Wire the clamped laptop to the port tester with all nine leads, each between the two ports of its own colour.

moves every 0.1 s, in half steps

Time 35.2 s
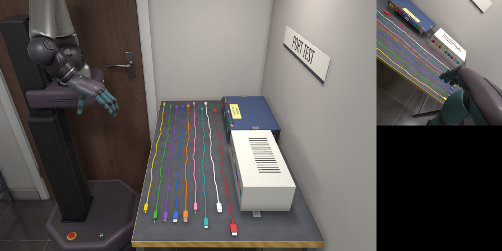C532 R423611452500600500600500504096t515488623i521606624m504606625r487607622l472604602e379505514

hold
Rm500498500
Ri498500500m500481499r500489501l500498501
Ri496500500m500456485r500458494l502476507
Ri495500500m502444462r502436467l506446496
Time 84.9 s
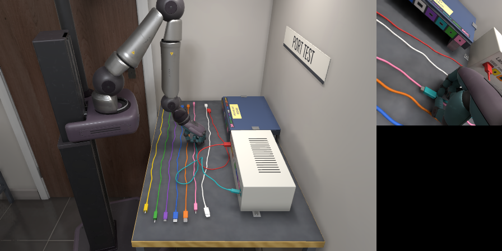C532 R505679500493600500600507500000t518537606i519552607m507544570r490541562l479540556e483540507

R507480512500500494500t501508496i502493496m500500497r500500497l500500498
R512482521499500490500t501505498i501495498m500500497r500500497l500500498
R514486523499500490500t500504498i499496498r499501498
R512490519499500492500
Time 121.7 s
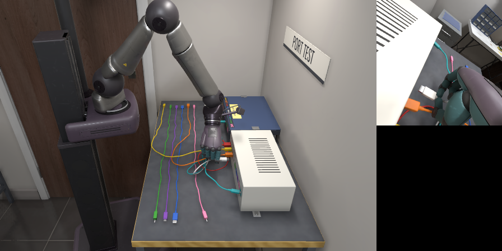C532 R524666453504600497488498401000t518536606i520550608m506545563r490542556l478542551e480540467

hold
R500500498
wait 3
R502500496502496500500
R508500495506492502500
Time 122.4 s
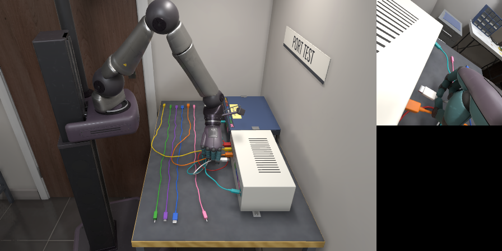C532 R524667452504600498490498401000t518536606i520550608m506545563r490542556l478542551e480540467

R514500495508490501500
R514500495510492501500
R514500497506494502500
R512498499
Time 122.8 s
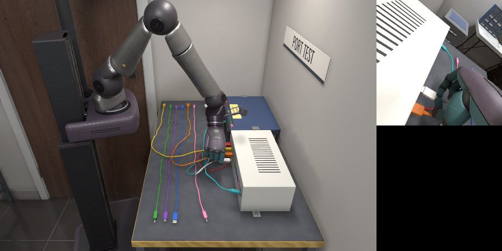C532 R527667452503600503494503400000t518536606i520550608m506545563r490542556l478542551e479540464

R512498501
R510498501
R506500500
hold
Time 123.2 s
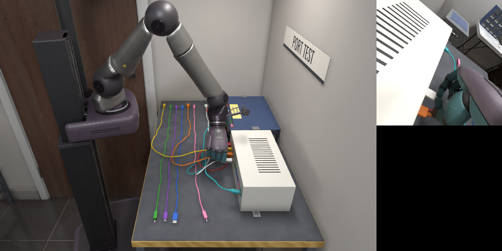C532 R529667452502600503495503400000t518536606i520550608m506545563r490542556l478542551e479541464

hold
hold
R508496501t502518489i503483487m500500501
R514496503t504525482i506477479
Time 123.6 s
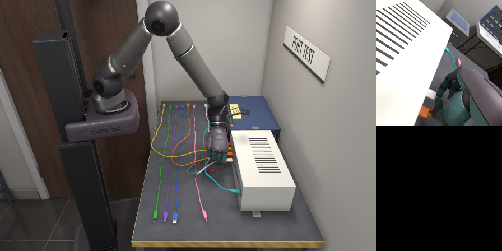C532 R529667452502600503495503400000t518536606i520550608m506545563r490542556l478542551e480541464

R522496504t504526482
R524496502r500501500
R522498502t504526481i506477478m500501499
Ri506476477
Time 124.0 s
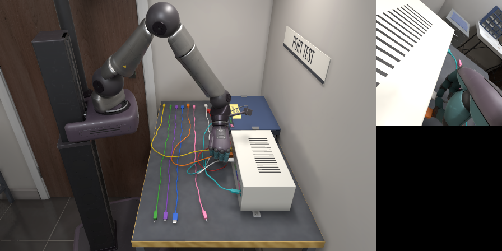C532 R531667452502600502494503400000t517537607i519550609m506545563r490543556l478542551e481542464

hold
hold
R504496500
R496498498
Rt503519487i504483484m500499503r500499501l500499501
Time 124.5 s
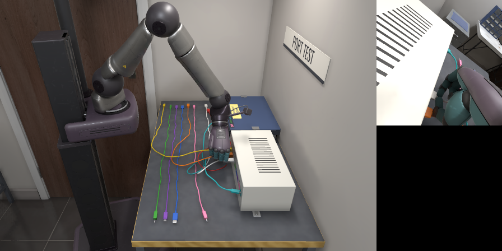C532 R531667452503600503495503400000t517537607i519550609m506546563r490543556l478542551e480542464

Rt502506496i501499495r500498505l501499502
Rt501495501i499511499m500499510r500499506l501498507
Rt500493502i498512500m500499505r500499505
Rt501492502i498512501m500500504r500500502l500499505
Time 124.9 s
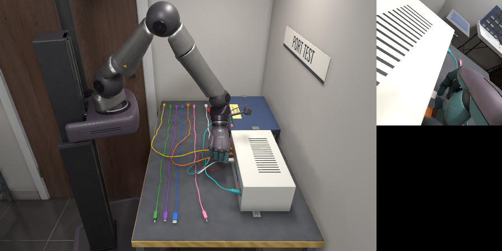C532 R531667452503600503495503400002t518535607i519559607m506544570r490541562l479540557e480542464

R496494498t500494500i499505501m500500502r500500502
R488478499t500496499i500501500r500500502
R478464496500504500500t500498499i500499500m500500502l501500501
R461464485500518500500t500501500m500500502r500500502
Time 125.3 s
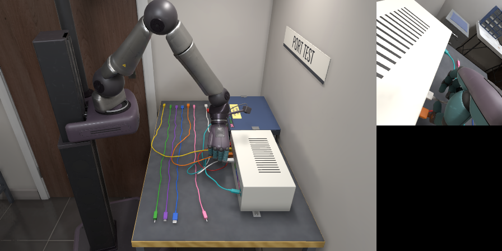C532 R530665452502600503495503400010t517529607i518564608m506544572r490541564l478539559e478539465

R446476472500532500500t500502500i500499500
R431490459500548500500r500499501
R422500450500558502500t500502500m500500501r500499501
R415504442500564502500
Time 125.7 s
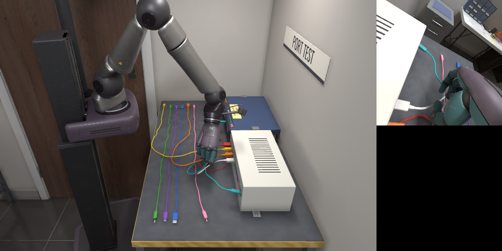C532 R519661446503600502469503405008t518530607i518563608m506544574r490540566l479539559e473536463

R413506443498566502500
R411506441498568502500
R411510441500568502500
R411514439500568502500
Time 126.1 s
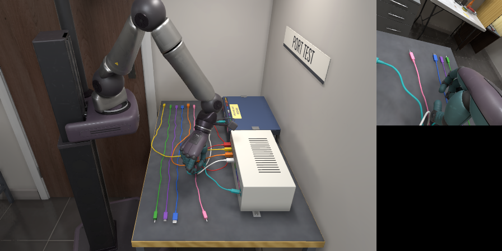C532 R503662435503600500434502425007t518531607i518563608m506544574r490540566l479539559e470537458

R411518441500568502500
R411522441500568502500
R411526441500568502500
R413526441500566502500
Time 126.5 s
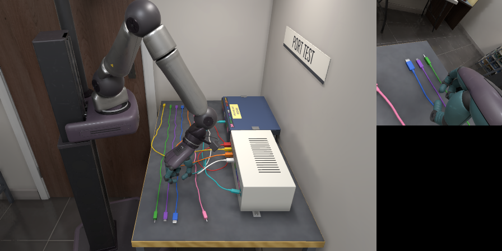C532 R488666425502600499409501458007t518531607i518563608m506544574r490540566l479539559e467539450

R418526446500562502500
R430522453500554502500
R441520462500544502500
R458514471500532500500
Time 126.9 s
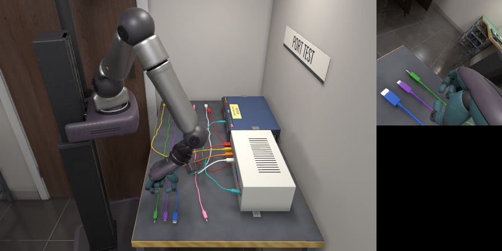C532 R475671416500600499400500491007t518531607i518563608m506544574r490540566l479539559e464543442

R468510480500522500500
R483504489500512500500
hold
hold
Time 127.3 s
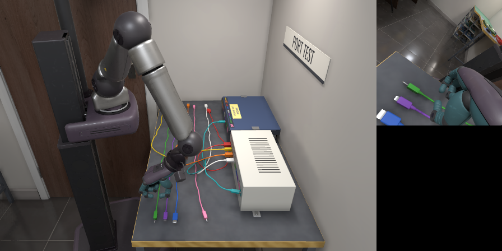C532 R472672413500600500400500501007t518531607i518563608m506544574r490540566l479539559e462544440

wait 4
R498500502
hold
hold
R499510490
R500524478
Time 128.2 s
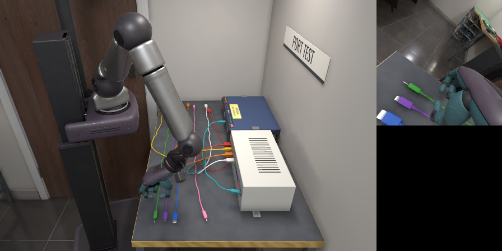C532 R472673413500600499400500501007t518531607i518563608m506544574r490540566l479539559e463545439

R500536472502500500500
R500540474
R498532476
R498522478
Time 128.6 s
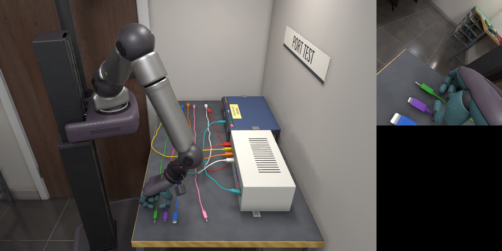C532 R472679408500600501400500501007t518531607i518563608m506544574r490540566l479539559e464551435

R499510484
hold
hold
hold
R500500498t501499500
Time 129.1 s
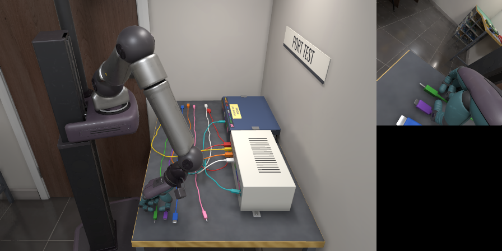C532 R472680406500600500400500501006t517532606i518563608m506544574r490540566l479539559e464552434

Rt501503500i501495500
hold
Rt500504500i500495500
Ri500495500
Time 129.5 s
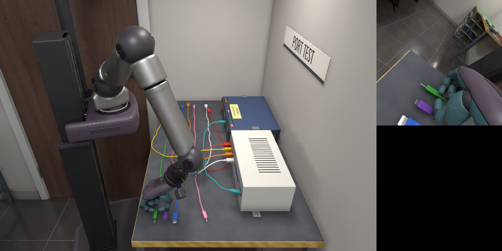C532 R472680406500600500400500501001t517535606i519558608m506544574r490540566l479539559e464552434

R498500500t500502500i500495500
Ri501495500
Rt500498500i500499499
Rt501502498i501497497m500500499r500500499l500500499
